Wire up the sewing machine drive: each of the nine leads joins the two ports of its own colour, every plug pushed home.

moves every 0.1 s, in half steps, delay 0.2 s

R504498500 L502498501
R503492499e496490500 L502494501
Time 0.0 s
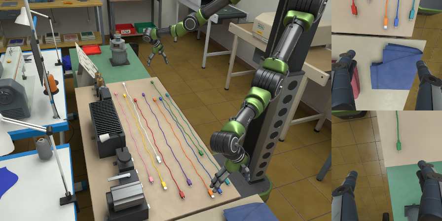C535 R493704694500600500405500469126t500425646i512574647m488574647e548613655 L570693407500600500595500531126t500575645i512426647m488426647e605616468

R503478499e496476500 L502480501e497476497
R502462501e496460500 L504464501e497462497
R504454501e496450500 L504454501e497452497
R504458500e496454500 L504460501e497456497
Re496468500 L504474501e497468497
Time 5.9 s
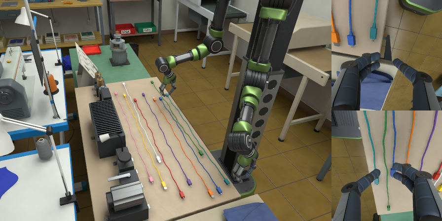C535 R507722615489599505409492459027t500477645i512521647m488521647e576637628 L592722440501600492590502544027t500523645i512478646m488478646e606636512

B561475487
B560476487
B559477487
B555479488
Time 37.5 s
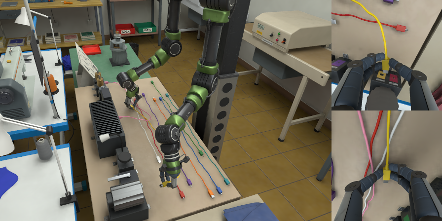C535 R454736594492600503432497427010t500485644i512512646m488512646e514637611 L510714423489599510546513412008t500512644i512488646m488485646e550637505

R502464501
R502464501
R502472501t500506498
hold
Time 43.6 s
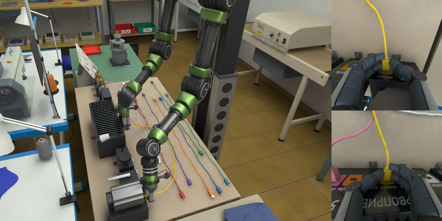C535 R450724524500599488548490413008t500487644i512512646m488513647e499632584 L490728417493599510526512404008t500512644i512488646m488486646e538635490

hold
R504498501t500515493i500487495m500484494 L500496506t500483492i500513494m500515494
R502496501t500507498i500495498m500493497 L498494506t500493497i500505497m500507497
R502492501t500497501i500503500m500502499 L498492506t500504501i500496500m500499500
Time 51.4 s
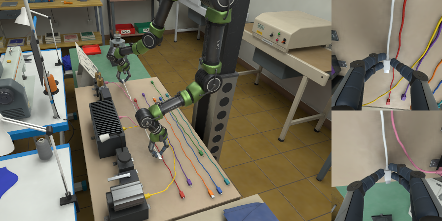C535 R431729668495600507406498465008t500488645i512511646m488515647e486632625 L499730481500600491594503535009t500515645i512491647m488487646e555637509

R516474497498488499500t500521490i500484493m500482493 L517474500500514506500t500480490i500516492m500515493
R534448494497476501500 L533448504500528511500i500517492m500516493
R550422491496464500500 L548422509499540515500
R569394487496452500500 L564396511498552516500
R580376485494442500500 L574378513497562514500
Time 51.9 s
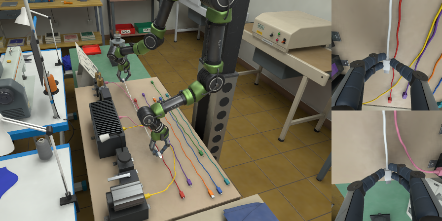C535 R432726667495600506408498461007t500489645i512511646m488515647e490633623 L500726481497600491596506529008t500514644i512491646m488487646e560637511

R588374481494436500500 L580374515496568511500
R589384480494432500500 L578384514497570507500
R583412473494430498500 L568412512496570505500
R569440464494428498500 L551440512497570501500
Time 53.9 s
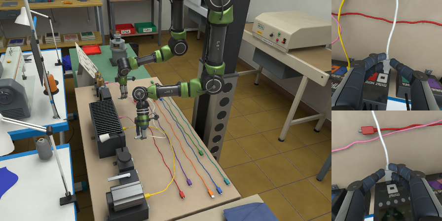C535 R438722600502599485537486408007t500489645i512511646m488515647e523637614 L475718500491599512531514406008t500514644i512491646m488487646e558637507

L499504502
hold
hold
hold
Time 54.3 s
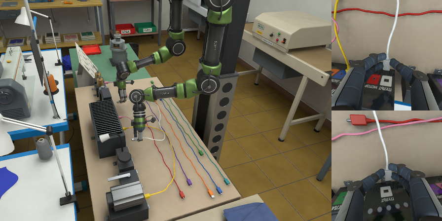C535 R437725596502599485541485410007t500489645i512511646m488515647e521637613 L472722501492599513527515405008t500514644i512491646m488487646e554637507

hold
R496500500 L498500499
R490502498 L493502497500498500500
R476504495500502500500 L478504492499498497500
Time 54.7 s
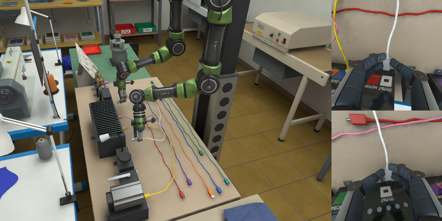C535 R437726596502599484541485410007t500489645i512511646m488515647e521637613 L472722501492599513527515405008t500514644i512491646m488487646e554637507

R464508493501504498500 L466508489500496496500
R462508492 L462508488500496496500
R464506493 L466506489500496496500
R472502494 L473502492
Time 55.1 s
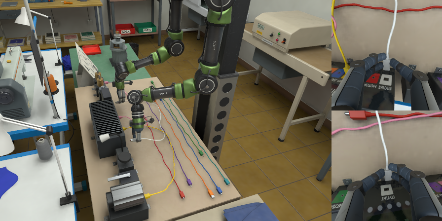C535 R434726596502599484541485410007t500489645i512511646m488515647e517637612 L470723500492599512528514405008t500514644i512491646m488487646e550637507

R481500495 L481500493
R485498494 L487498495
R488498493 L487498495
R488498493 L485498494
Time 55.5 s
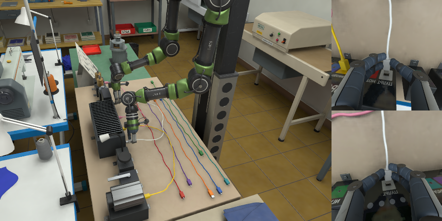C535 R429727595503599485540485409007t500489645i512511646m488515647e511637610 L464724499494599512529513405008t500514644i512491646m488487646e544637508

R483498494 L483500494
R474498490 L476500491
R464498487 L466498487
R461500485 L461498485
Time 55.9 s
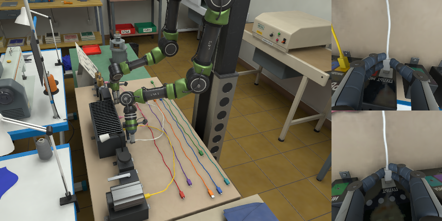C535 R427727594503599485539485409007t500489645i512511646m488515647e509637610 L463724498495599512530513405008t500514644i512491646m488487646e542637507

R457498484 L457498484
R459498485 L454498485
hold
R472498490 L473498492
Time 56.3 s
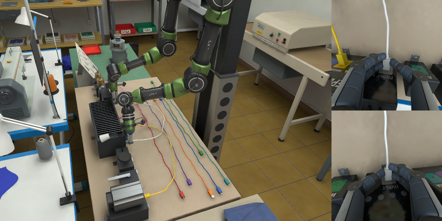C535 R425727593504599485539485409007t500489644i512512647m488516647e505637608 L460724497495599512530513405008t500513644i512491647m488487646e537636507

R487498495 L486498497
R498498499 L499498502
R507498503499502504500 L509498503
R510498502 L511498504
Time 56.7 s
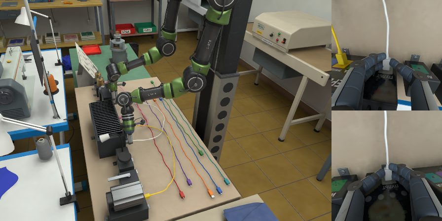C535 R425727593504599485540485409007t500489644i512512647m488516647e504637608 L460724497496599513529513405008t500513644i512491647m488487646e536636507

hold
hold
hold
L506498502
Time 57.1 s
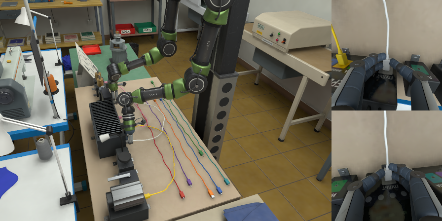C535 R425727593503599485539485409007t500489644i512512647m488516647e508637609 L461724497494599512530513405008t500513644i512491647m488487646e540637507

hold
Li500516492
R503498499t500513494i500489495m500486495 L504498501t500487495i500510495m500511496
R501496498t500501498i500499498m500496497 L501496503t500498499i500499498m500502498
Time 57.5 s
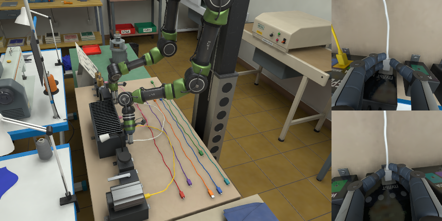C535 R425727593503599485539485409007t500489644i512512647m488516647e508637609 L461724497494599512530513405008t500514644i512491647m488487646e540637507

R501492498t500492501i500506500m500502499 L501494503t500505501i500491500m500495500
R501488498t500492501i500507500m500503499 L501488503t500506501i500490500m500495500
R504478501t500492501i500508501m500503500 L505480504t500505501i500491501m500495500
R511472504500502500500t500497500i500504500 L513472500500498500500i500496501m500498501
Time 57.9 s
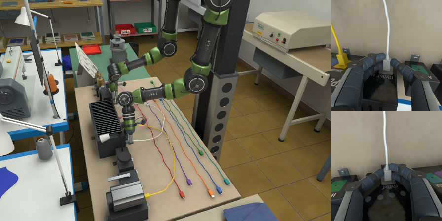C535 R426727593503599485539485409014t500484645i512514646m488517646e508637609 L461723498494599512530513405014t500517645i512487646m488484646e540637507

R527464514502510501500i500501500m500501500 L533464493500490500500t500501500i500499500m500499500
R540460525503524499500t500498500i500503500m500503500 L554462480498478499500t500503500i500497500m500497500
R552470538504540500500 L579474459496460499500
R561484548504556500500i500502500 L596490442497446497500
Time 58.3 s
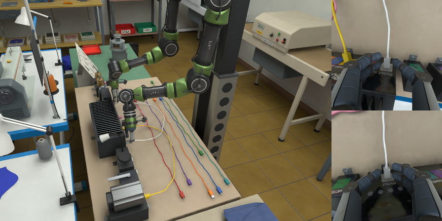C535 R427723594502599485537485408022t500480645i512519646m488519646e510637610 L463719497494599512532513406023t500520645i512481647m488481647e543637507

R565496554506564500500 L606502428495436496500
R565502556506570500500t500499500 L610508423495432496500
R564504558507570498500 L610510421495430496500
R564504558507572498500 L608510421493430495500
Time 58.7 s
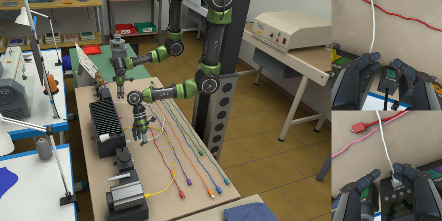C535 R436720601498599487509487401027t500478645i512522647m488521646e518637612 L477717488492599508557511419028t500523645i512478647m488478646e553637508

R564504558507572498500 L610510421493430495500
R566504559507572498500 L610510421493432495500
R566504559508572501500 L612510422493432495500
R566504557508570501500 L612510422493430495500
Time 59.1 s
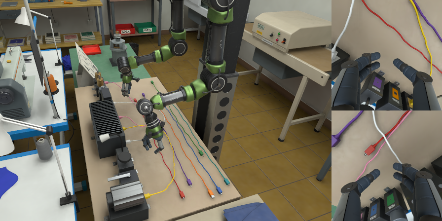C535 R446721611495600492471491405027t500477645i512522647m488522646e524637613 L494719476492600503583508445028t500523645i512478647m488478646e561637510

R566506557509570499500 L610510421493430497500
R565506556507570498500 L610512421493430497500
R562508557507572498500 L608514421493430495500
R562510557506570500500 L606518422495432496500
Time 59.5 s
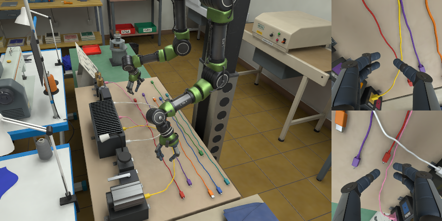C535 R456722620492600498437494423027t500477645i512522647m488522646e530636613 L511721463494600497598505480028t500523645i512478647m488478646e564636515

R560518552506566500500 L600524426495436496500
R553524547506558500500 L590530435495442496500
R542526537504546500500 L570530449495456496500
R529522526503532499500 L550524463497470497500
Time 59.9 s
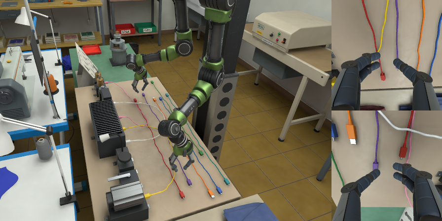C535 R465724628493600504413496451027t500477645i512522647m488522646e533635610 L527724451497600493599504516028t500523645i512478647m488478646e560636518

R519516513 L529516479499482497500
R508508507
L505504498498496499500
R501500503500502500500
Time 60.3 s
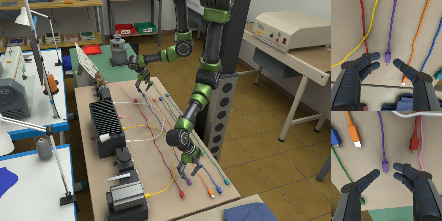C535 R470727632494600507406497467027t500477645i512522647m488522646e533635608 L535727445500600492595503532028t500523645i512478647m488478646e555637515

hold
R502500501
hold
hold
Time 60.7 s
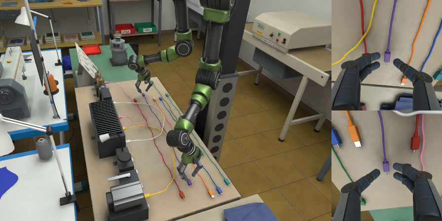C535 R470727633494600507405497468027t500477645i512522647m488522646e533635607 L535728445500600491594503533028t500523645i512478647m488478646e555637514

L500498500
R501502503 L499498502
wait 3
R500506500 L502506501
R500516500500498500500 L503516499500502500500
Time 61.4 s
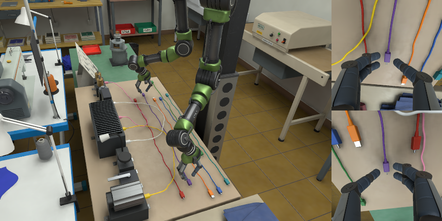C535 R470728633494600507405497468027t500477645i512522647m488522646e533635607 L535728445500600491594503533028t500523645i512478647m488478646e555637514

R503530499 L503532499
R503542499501498498500t500504500i500496500m500496500 L503544499t500496500i500504500m500504500
R503540499501498498500t500505500i500495500 L503542499500502500500t500495500i500505500m500505500
R500532500t500505500i500495500m500496500 L503534499t500495500i500505500
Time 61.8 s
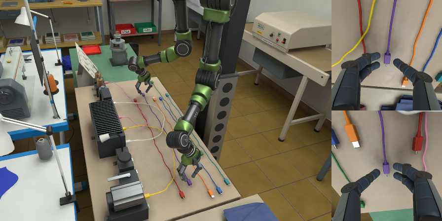C535 R470730633494600507406497467027t500477645i512522647m488521646e532636608 L535731445500600491595503532028t500523645i512478647m488478646e555637514

R502520501t500505500i500495500m500496500 L502520501t500495500i500505500m500505500
R500512500t500505500i500495500m500496500 L502512501t500495500i500505500m500505500
R502506501t500505500i500495500m500496500 Lt500495500i500505500m500505500
Rt500505500i500495500m500495500 Lt500498500i500505500m500501500
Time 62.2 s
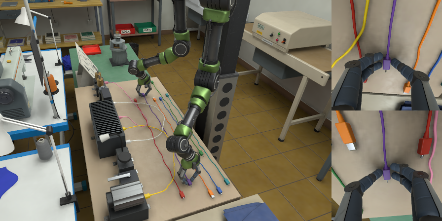C535 R470735633495600507406498466015t500483645i512516647m488516646e529636608 L536736445500600491595503532016t500517645i512484647m488484647e553637511

Rt500499500i500498500m500501500 Lt500501500i500505500
Rt500504499i500497499m500497499 Lt500499500i500501500m500502500
Rt500508496i500495497m500494497 Lt500494498i500503499m500505498
Rt500511495i500493497m500491496 Lt500490496i500506497m500508497
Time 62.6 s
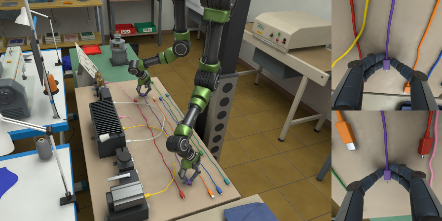C535 R470735633495600507406498466012t500485646i512513647m488515647e529636608 L536736445500600491595503532012t500516645i512488647m488485647e553637511

R500500500t500510496m500492497 L499502502t500489496i500508497m500509497
R502492501i500493498 L501496503m500509497
R502482501 L501484503i500507498
R502472501 L502474501
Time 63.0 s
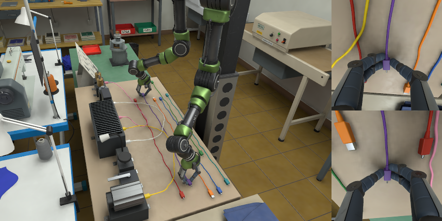C535 R470736633495600507406498466009t500487644i512512646m488514646e529636608 L536736445500600491595503532009t500514645i512489646m488486647e553637511

R500464500 L502464501
R502464501 L502464501
R502474501 L502472501
R502484501
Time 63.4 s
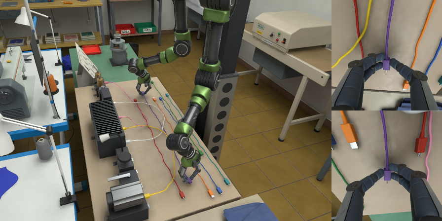C535 R470732633495600507406498466009t500487644i512512646m488514646e531636608 L536732445500600491595503532009t500514645i512489646m488486647e554637512

Rt500507497i500494498m500493498 L500492500
Rt500506498i500496498m500495498
hold
hold
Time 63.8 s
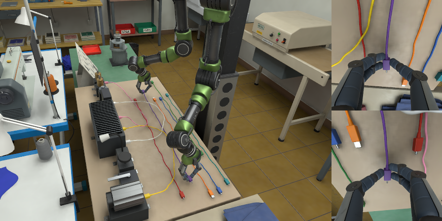C535 R470729633495600507406498466009t500487644i512512646m488515646e532635608 L536729445500600491595503532009t500514645i512489646m488486647e555637514

R498496493499494502500t500508497i500494498m500493498 L495498502502506501500t500488495i500509496m500511496
R496492483497486501500t500512495i500490497m500489497 L487494506502514501500t500482491i500514494m500516493
R489482462497472501500t500513494i500490496m500489496 L472486511501528503500t500481491m500517493
R484474441496458500500i500490496 L460480517501540503500t500481491
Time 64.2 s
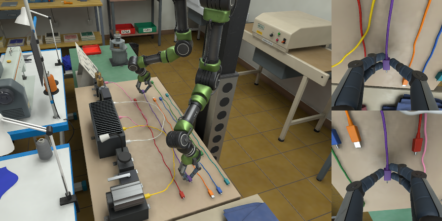C535 R470729632495600507406498465009t500487645i512512646m488515646e533635608 L535729445500600492595503530009t500513645i512489646m488486647e555637514

R477464419496444500500i500490496m500489496 L445474522503554503500i500515493
R474458403493434502500 L435470527505564504500
R471456395493428502500 L428470529504572506500
R470460391491424501500t500515494i500488495m500487495 L425472530504574506500
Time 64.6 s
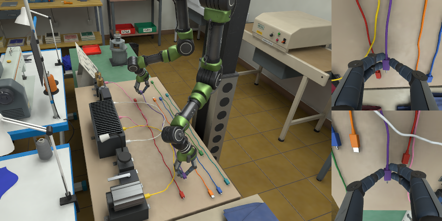C535 R467725623493600504417497445008t500488644i512512646m488515647e535635611 L528726448497600493600504509008t500512644i512489646m488486647e557637516

R470468391491424501500t500516492i500487494m500485494 L422478531504576506500
R468478390491424501500t500518491i500485493m500484493 L422482531504574506500
R468486390491424501500 L423490529504574506500
R468494390491424501500 L423494529504574506500
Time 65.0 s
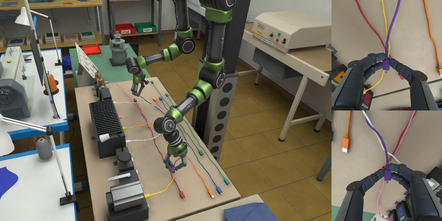C535 R462719605492600497445494417008t500488644i512512646m488515647e535635617 L516722452493600497595506470008t500512644i512489646m488486647e560636517

R469498388491424501500i500485494 L423498529504576506500
R469498388493424502500 L423500529506576507500
R468500390493422502500 L423500529506576507500
R470502391493424502500 L423502529504574506500
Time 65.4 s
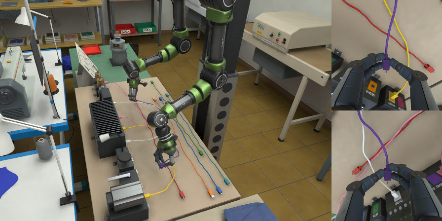C535 R457718588495599491483490402007t500488644i512512646m488515647e528636620 L504721457490599503575510435008t500512644i512489646m488486647e562636515

R471508400493428502500 L428508527504568506500
R474516409494436500500 L435516525502560505500
R481522431494452500500 L452522521503546503500
R488522453496468500500 L467524513501532503500
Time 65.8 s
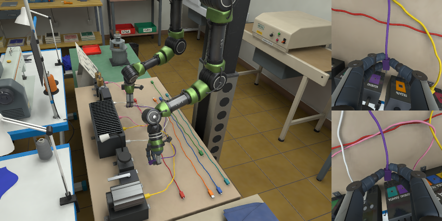C535 R452718571499599486523487404007t500488644i512512646m488515647e521637617 L492722461490599510544513411008t500512644i512489646m488486647e561637513

R495516475497482501500 L482516508501518503500
hold
hold
L501500503
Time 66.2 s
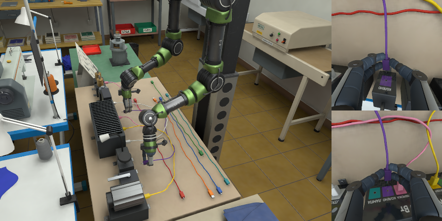C535 R450722563502599485540485410007t500488644i512512646m488515647e516637613 L486725463491599513528515405008t500512644i512489646m488486647e558637511

R502500501
L502500501
R500500500
R496500499 L496500499500502500500
R488502498501500498500 L491502497
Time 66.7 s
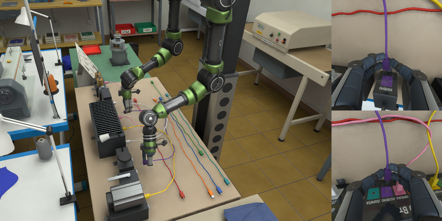C535 R450722563502599484541485410007t500488644i512512646m488515647e516637613 L486726463491599513527515405008t500512644i512489646m488486647e558637511

R475506493503498497500 L478506492497502501500
R463508491504498495500 L466510487495502502500
R460508487506498496500 L463510484495502502500
R464506489 L467508486495502502500
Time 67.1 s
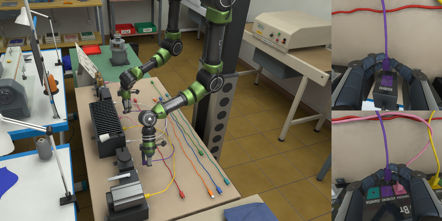C535 R448722563502599485541485410007t500488644i512512646m488515647e514637611 L485726463491599513526515405008t500512644i512489646m488486647e557637510

R473504492 L474504490
R481502495 L481502493
R484498496 L485498494
R487498495 L487498495
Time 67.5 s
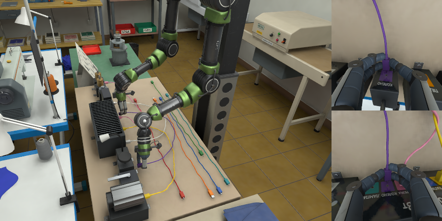C535 R442724561505599487542487410007t500488644i512512646m488515647e508637606 L479728460490599510525512404008t500512644i512489646m488486647e552637508

R485498494 L487498495
R481500493 L482500496
R474500490 L474498490
R464500487 L464498487
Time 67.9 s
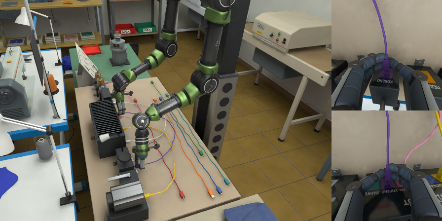C535 R440724560505599487542487410007t500489644i512512646m488515647e506637604 L477728460490599510525512404008t500512644i512489646m488486647e550637506

R461498485 L461498485
R457498484 L456498486
R461498485 L455496483
R461498485 L462500488
